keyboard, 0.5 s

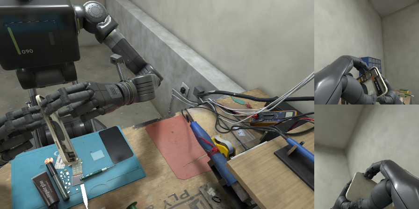R -206 313 289, 86 -31 41, 2 -78 -63, 56, tips 13 12 125, 23 81 125, 6 85 125, -10 43 56, -22 41 51. L -178 304 302, -84 32 -43, -1 79 61, 60, tips 15 -12 124, 24 -88 125, 7 -86 125, -10 -40 64, -21 -39 58. Camera 568, 7 66 75, 99 -11 0

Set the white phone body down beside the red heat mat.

R> x14 L> x18 thumb 1 -17 -4 index -1 9 0 middle -1 8 -1 ring -1 -1 -5 little 0 -2 -4
